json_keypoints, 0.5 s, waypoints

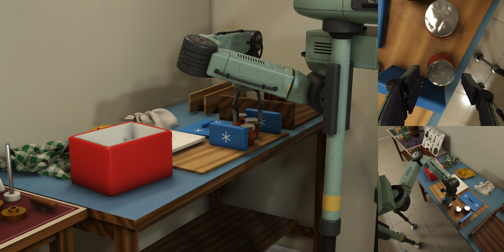R 571 -95 105, 0 1 -100, -86 -51 0, 64. Base. Camera -694 1450 596, 68 -69 -25, -71 -70 -2
{"arm": {"points": [571.7, -95.8, 224.9, 607.2, -73.4, 104.9, 535.3, -116.5, 104.9]}, "base": [0.0, 0.0, 0.000]}

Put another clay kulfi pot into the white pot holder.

{"arm": {"points": [571.8, -95.7, 201.3, 607.4, -73.4, 81.3, 535.5, -116.6, 81.3]}, "base": [-0.2, -0.1, 0.000]}
